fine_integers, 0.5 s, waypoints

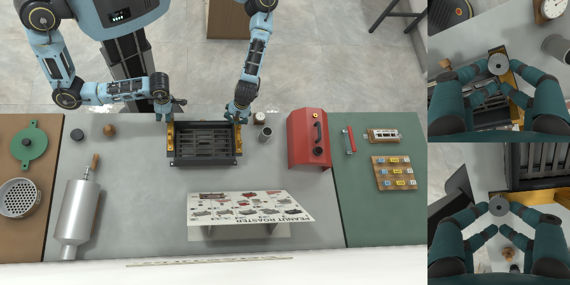R 308 -24 961, 1 0 -100, 81 -59 0, 25, tips 18 -20 131, 19 21 131, -19 8 127, -19 -9 127. L 475 215 961, 0 0 -100, 78 63 -1, 25, tips 18 20 131, 19 -21 131, -19 -8 127, -19 8 127. Base. Camera 802 -208 2026, -25 25 -93, 55 83 8
30808,-2353,96079,-27973,-14261,-114,2530,1836,-2050,13068,1857,2100,13080,-1857,799,12693,-1857,-856,12680,47454,21473,96053,-13592,-28303,78,2548,1828,2038,13115,1857,-2130,13086,-1857,-828,12674,-1857,832,12656,0,0,0

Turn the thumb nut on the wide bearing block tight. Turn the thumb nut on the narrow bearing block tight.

32547,-2582,96162,-18832,-25137,16,3275,1836,-2485,13067,1857,2485,13082,-1857,2381,13115,-1857,-2387,13079,48182,22948,97143,203,-31384,-43,3225,1829,2476,13111,1857,-2381,13090,-1857,-2362,13070,-1857,2359,13053,2,1,1
